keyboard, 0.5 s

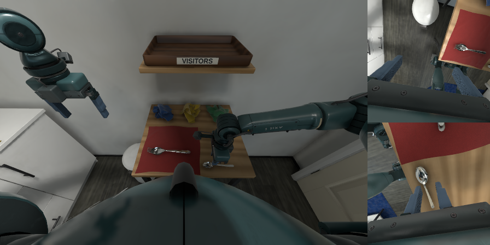R 128 484 234, 0 100 0, 5 0 100, 30. L -305 263 275, 0 100 0, 100 0 0, 110. Base. Head 0 48. Camera 536, 0 74 67, 100 0 0

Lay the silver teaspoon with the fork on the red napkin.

R> d24 f15 s8 x3
